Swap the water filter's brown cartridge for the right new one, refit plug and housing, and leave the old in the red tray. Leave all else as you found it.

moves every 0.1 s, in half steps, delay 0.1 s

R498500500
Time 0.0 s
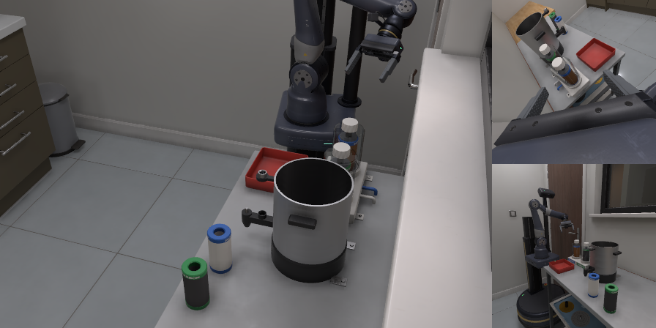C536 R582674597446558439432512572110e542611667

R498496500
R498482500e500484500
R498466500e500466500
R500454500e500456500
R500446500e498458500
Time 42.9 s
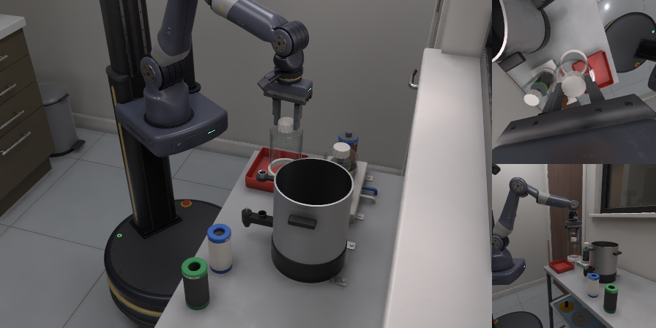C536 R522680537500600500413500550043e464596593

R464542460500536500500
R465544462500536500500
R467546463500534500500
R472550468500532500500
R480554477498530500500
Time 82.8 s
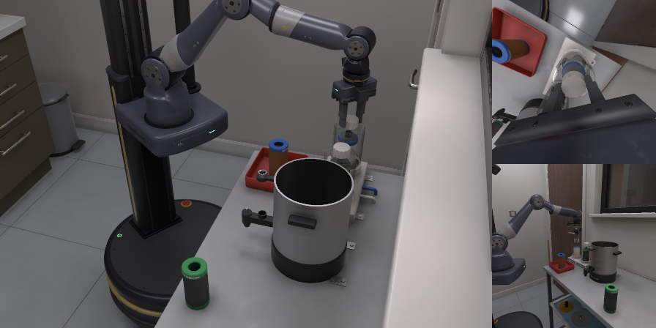C536 R569692561500600500594500534043e493614595

R494502503500610500500
R497502505500610500500
R497502505500608498500
R497502505500610498500
R498502502500610498500
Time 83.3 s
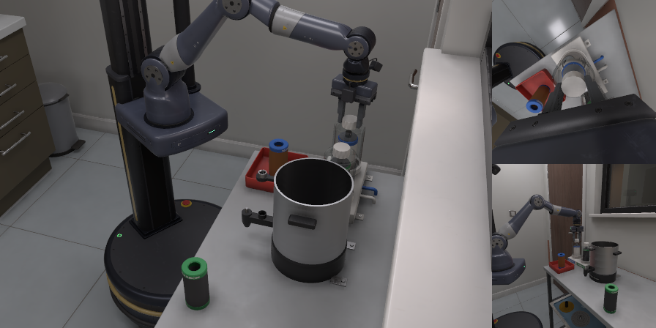C536 R568692561500600500579500438043e493614595

R498502502498610498500
R498502502498610498500
R498502502498602498500
R498502502498564498500
hold
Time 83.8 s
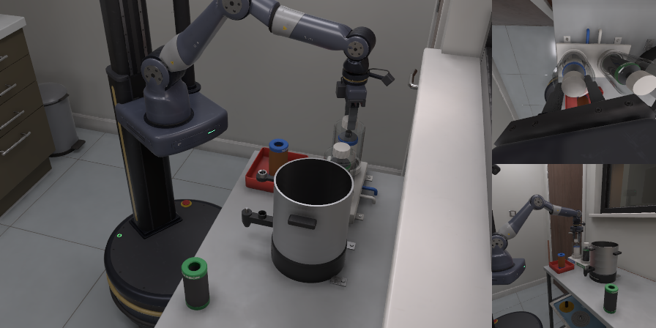C536 R568692561500600501491501400043e493614595

hold
hold
R498500500498500498510
R498498500498496498509
R498496500498488498500
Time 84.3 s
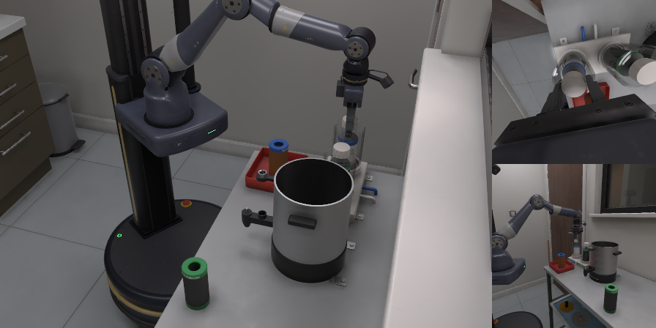C536 R568692561500600501481501402051e493614595

R498496500498474500500
R498498500500442500500
R498498500500410500500
R498498500500394500500
R498498500500392500500
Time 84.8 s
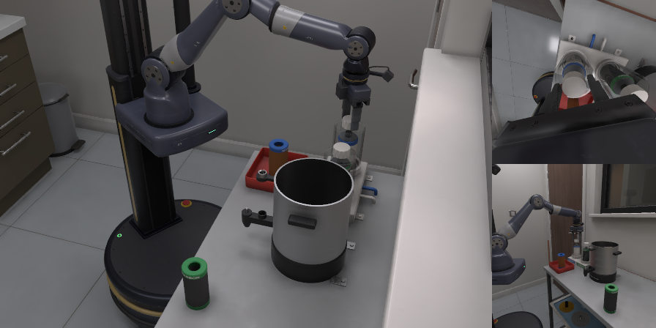C536 R569692562500600500533500405052e493614595

R496498501500392500500
R496498501500392502500
R498498500500392502500
R498498500500392500500
R496498499500390500500
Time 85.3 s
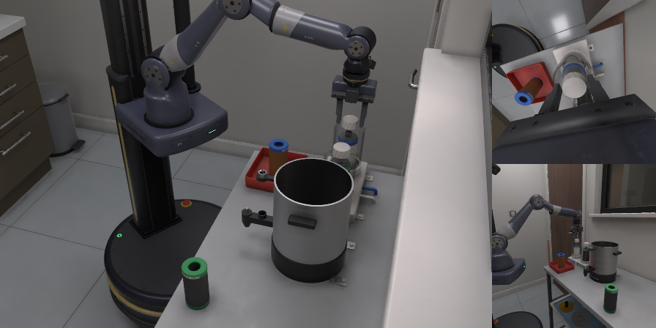C536 R569692562500600500598500478052e493614595

R496498499500392500500
R498498500500392502500
R498498500500392502500
R496498501500390500500
R496498501500392500500
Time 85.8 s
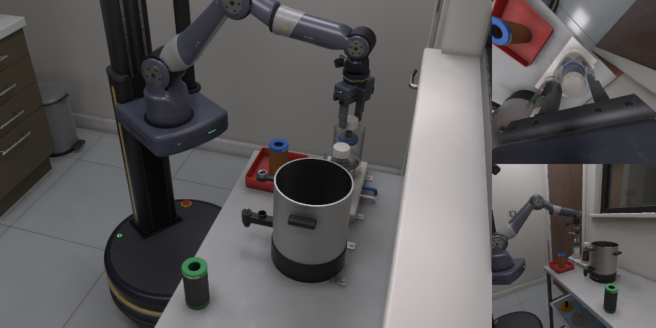C536 R569692562500600500570500571052e493614595

R496498501500392500500
R498498500500392502500
R498498498500392502500
R498498500500392500500
R496498501500390500500
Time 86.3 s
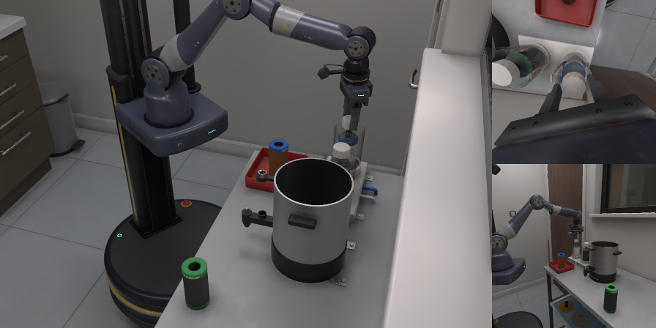C536 R569692561500600500477500597052e493614595

R496498501500390500500
R498498500500392502500
R498498500500392500500
R496498501500392500500
R496498499500400500481
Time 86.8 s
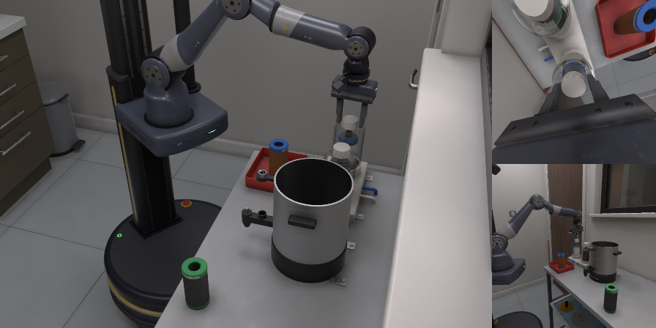C536 R569692562500600500405500531052e493614595

R498498500500434500500
R498498500500480500500
R496498501500538500500
R496498501500586500500
R496498501500608500500
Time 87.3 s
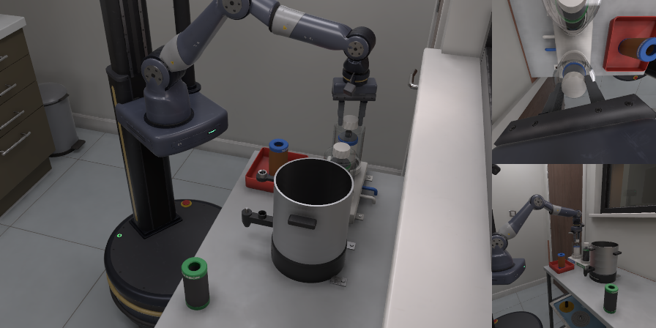C536 R569692561500600500401500514043e493614595

R496498501500610498500
R496498501500612498500
R496498501500612498500
R496498501498612498500
R496498501498610498500
